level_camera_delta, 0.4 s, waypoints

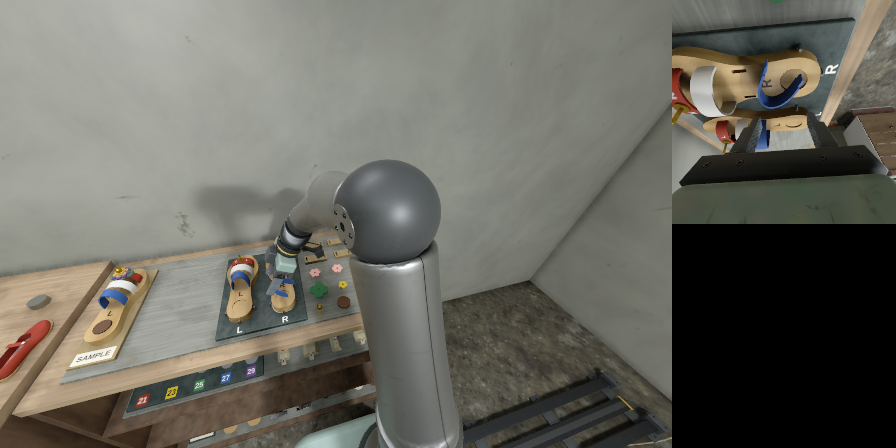R -189 522 419, -47 87 -14, 27 -1 -96, 65. Base. Camera 624, 0 60 80, 100 0 0

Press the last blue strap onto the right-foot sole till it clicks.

R504499499498430504500 B500500500
